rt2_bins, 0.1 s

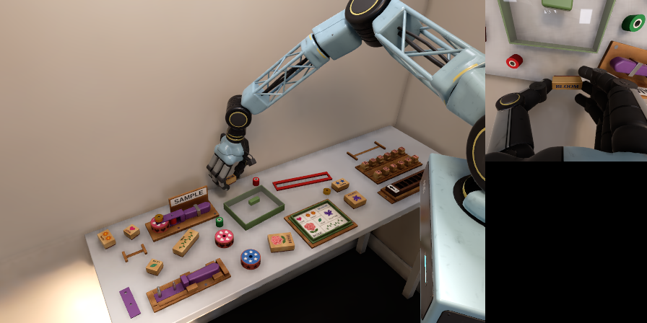R 722 -386 82, 16 -3 -99, 49 87 5, 51, tips 0 -37 175, 30 30 177, 0 38 178, -30 30 177. Base. Camera 303 582 915, 29 -76 -59, -94 -35 0

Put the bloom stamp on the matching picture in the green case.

0 120 126 131 128 128 109 194 128 128 128 128 128 128 128 128 128 128 128 128 128 128 128
